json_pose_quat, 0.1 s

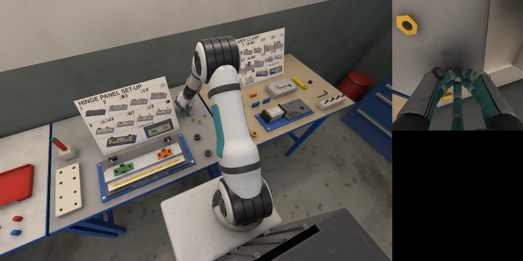R 703 -51 28, 38 14 -91, 85 33 41, 12, tips 0 -14 146, 14 -4 147, 8 11 147, -9 12 147, -14 -4 147. Base. Head -23 55. Camera 8 158 818, 52 -23 -82, -40 -92 0
{"arm": {"position": [0.703, -0.051, 0.028], "rotation": [0.120, 0.554, 0.806, 0.170], "gripper": 0.012, "thumb": [0.000, -0.014, 0.146], "index": [0.014, -0.004, 0.147], "middle": [0.008, 0.011, 0.147], "ring": [-0.009, 0.012, 0.147], "little": [-0.014, -0.004, 0.147]}, "base": [0.000, 0.000, 0.000], "head": [-0.409, 0.968]}

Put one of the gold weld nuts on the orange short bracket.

{"arm": {"position": [0.687, -0.067, 0.024], "rotation": [0.118, 0.554, 0.807, 0.168], "gripper": 0.020, "thumb": [0.000, -0.026, 0.151], "middle": [0.009, 0.012, 0.147]}}
